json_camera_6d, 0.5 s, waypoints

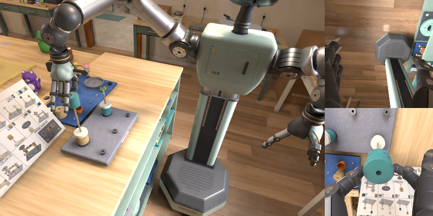R -352 -47 770, -6 78 62, -12 61 -79, 45, tips 0 -33 145, 23 83 143, 0 30 146, -23 86 142. L 438 148 694, -6 77 63, -95 -25 20, 126, tips 0 76 145, 23 -74 147, 0 -74 147, -23 -74 147. Base. Camera 1611, 7 -77 -63
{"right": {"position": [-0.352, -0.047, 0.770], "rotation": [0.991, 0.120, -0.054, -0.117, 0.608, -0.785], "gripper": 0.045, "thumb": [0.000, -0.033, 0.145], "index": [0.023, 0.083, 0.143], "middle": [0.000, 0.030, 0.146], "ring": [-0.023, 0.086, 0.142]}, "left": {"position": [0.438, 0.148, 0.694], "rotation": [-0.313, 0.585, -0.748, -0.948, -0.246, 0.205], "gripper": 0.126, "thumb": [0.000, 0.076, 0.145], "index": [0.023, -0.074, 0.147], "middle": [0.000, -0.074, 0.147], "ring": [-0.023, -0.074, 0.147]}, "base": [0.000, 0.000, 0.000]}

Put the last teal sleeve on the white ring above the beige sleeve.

{"right": {"position": [-0.357, 0.005, 0.813], "rotation": [0.967, 0.249, 0.055, -0.113, 0.613, -0.782], "gripper": 0.030, "thumb": [0.000, -0.022, 0.143], "index": [0.023, 0.088, 0.139], "middle": [0.000, 0.014, 0.142], "ring": [-0.023, 0.086, 0.142]}, "left": {"position": [0.437, 0.148, 0.694], "rotation": [-0.313, 0.584, -0.749, -0.947, -0.246, 0.204], "gripper": 0.126, "thumb": [0.000, 0.076, 0.145], "index": [0.023, -0.074, 0.147], "middle": [0.000, -0.074, 0.147], "ring": [-0.023, -0.074, 0.147]}, "base": [0.000, 0.000, 0.000]}
